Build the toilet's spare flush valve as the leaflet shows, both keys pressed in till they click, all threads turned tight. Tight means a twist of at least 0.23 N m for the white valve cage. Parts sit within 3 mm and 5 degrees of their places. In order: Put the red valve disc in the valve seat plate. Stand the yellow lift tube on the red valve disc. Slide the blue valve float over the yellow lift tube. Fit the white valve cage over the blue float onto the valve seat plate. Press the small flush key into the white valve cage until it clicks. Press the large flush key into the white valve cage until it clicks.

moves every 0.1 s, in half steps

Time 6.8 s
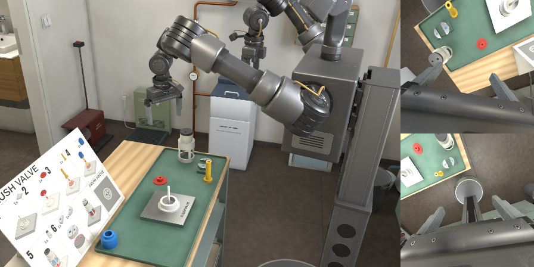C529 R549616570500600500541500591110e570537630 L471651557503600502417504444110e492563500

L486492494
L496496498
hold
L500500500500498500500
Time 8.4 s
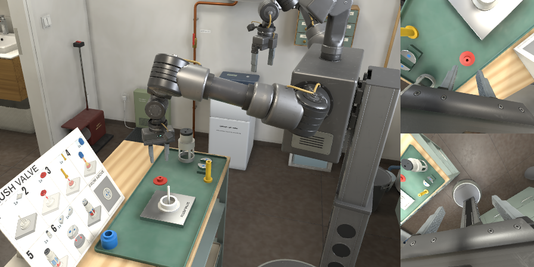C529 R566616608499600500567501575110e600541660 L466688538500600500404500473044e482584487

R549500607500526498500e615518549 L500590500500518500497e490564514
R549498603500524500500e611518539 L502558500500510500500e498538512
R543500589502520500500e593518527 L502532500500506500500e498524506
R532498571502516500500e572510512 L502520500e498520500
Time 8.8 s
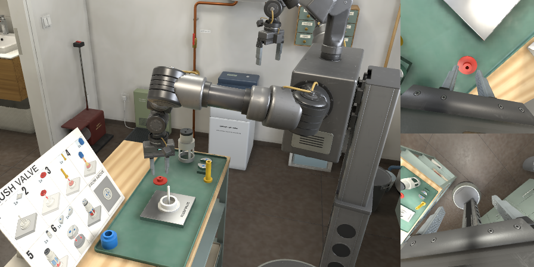C529 R575617628500600499577501563110e622545669 L467699538500600500402500480040e480593490

R519498545502510498500e544504503 L500512500e498518496
R505498518 Le498512496
R500498504 L498502498
R500498500502500500500
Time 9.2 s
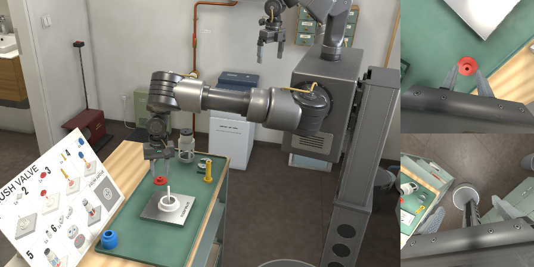C529 R576616632500600500579500561110e628546669 L467700538500600500402500480040e480596489

L500500500
R502500500 L502502502
L500512502
L498524500
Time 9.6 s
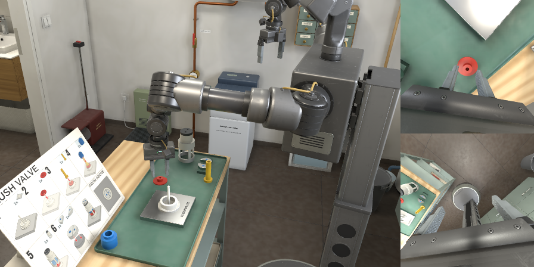C529 R576616632500600500579500561110e628545669 L467702538500600500402500480040e480597489

L498530500
L500528500
L500516500
hold
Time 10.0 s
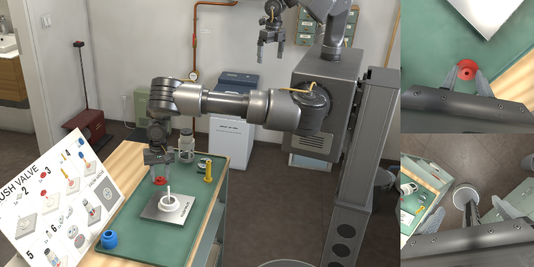C529 R576616632500600500579500561110e628545669 L466706538501600500402500480040e480601490

hold
L500500498500500502477
hold
hold
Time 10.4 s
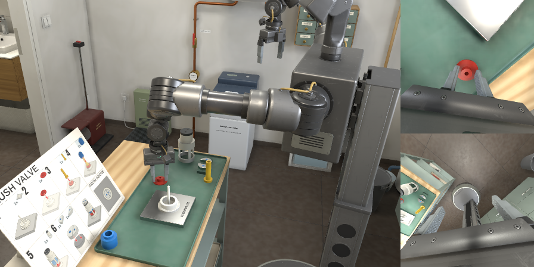C529 R576616632500600500579500561110e628545669 L466706538500600500402499480029e480601490

hold
R500500500
hold
L502496500
L502480500
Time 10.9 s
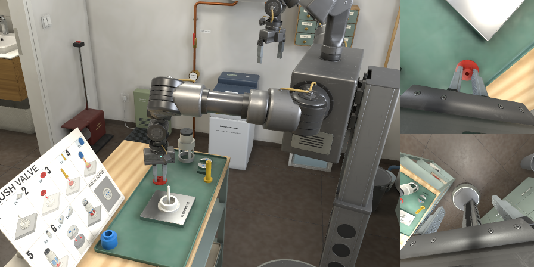C529 R576616632500600500579500561110e628545669 L467706538500600500402500480022e480601490

L502460496500502500500e500468488
L507440472500510498500e501446466
L514426446500518498500e502434438
L520426425500522500500
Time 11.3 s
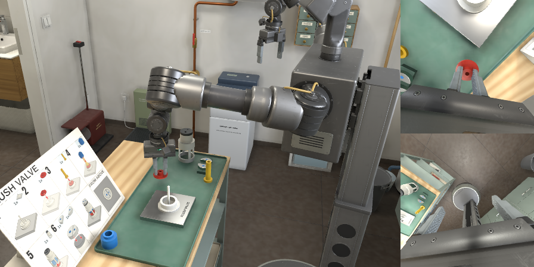C529 R576616632500600500579500561110e628545669 L468694532500600500401500488022e480592484

L524432417500522500500e507456402
L525438407500522500500e511468392
L525442407500524498500
L527444407500524498500
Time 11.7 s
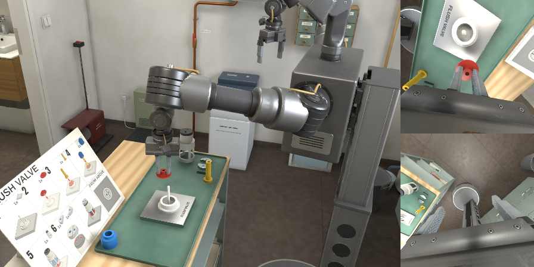C529 R576616632500600500579500561110e628545669 L473681514500600501400500504022e482583463

L527448407498524498500
L524462415498520500500
L520480427500518500500
L513502456500512500500
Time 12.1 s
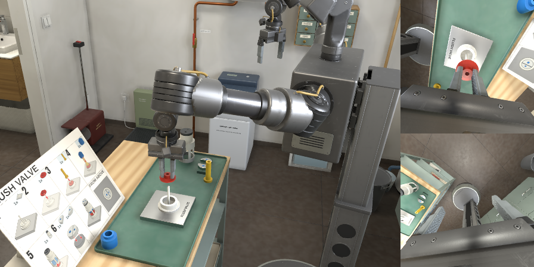C529 R576616632500600500579500561110e628545669 L478675498500600501402499517022e488579445

L505516482
L500520498498502500500
L498516502
L500508502
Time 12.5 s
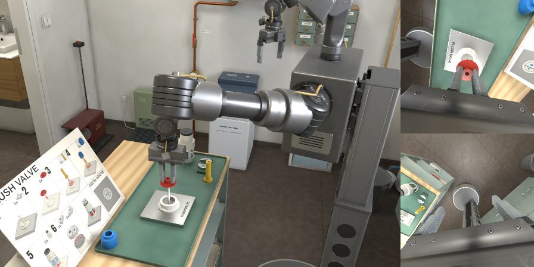C529 R576616632500600500579500561110e628545669 L478678497500600500402500519022e488581443

hold
hold
hold
hold
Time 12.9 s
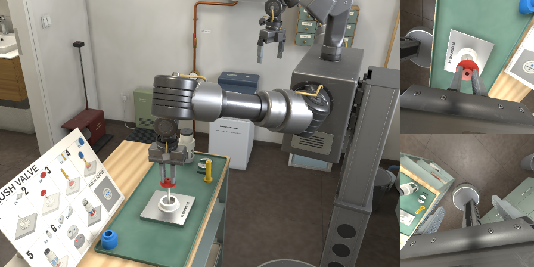C529 R576616632500600500579500561110e628545669 L478678497500600500402500519022e488582444

L500508500
L500518500
L500522500e494522500
L500524500e494528498
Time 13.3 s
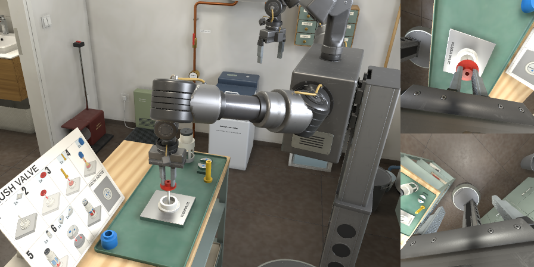C529 R576616632500600500579500561110e628545669 L478682497500600500402500519022e487584444

L500534500
L500546500
L500556500
L500558500
